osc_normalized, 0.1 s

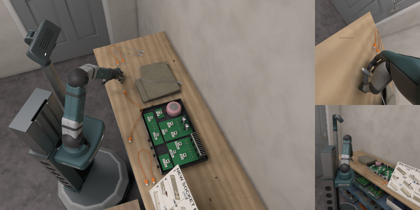R 96 581 2, 36 17 -91, -43 90 0, 15, tips 17 26 107, 17 68 108, 7 44 73. Base. Camera 674 -448 1410, -16 53 -83, 96 30 0

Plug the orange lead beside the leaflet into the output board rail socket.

[0.000, 0.000, 0.000, 0.000, 0.000, 0.000, 0.70, 0.000, 0.000, 0.000, 0.000, 0.000, 0.000, 0.000, 0.000, 0.000, 0.000, 0.000, 0.000]
